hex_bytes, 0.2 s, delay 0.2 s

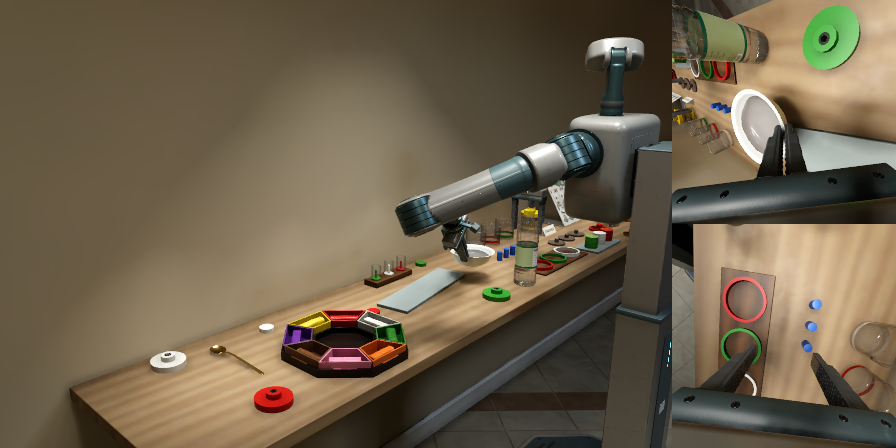R 747 641 2316, 0 100 0, -71 0 71, 95. L 441 659 2019, 34 79 50, -44 61 -66, 5. Base. Camera 764, 0 26 97, 100 1 0

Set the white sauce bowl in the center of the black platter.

80080080080080080042B7BE98F6D4801797773FFF800800800
